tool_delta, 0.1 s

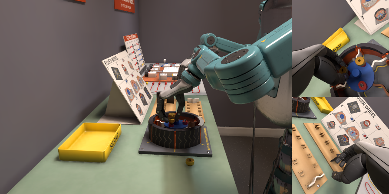R 206 278 1246, 0 100 0, -98 0 -21, 24, tips 15 27 124, 24 66 125, 6 66 125. L 79 305 806, 1 100 2, 100 -1 -2, 16, tips 15 -31 124, 24 -62 125, 6 -62 125. Base. Camera 387, -1 27 96, 100 2 0

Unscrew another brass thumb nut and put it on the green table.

R500500500500500500501t500500500i500500500m500500500 L500500497501498484485t502482494i498510496m500508497 B500500500
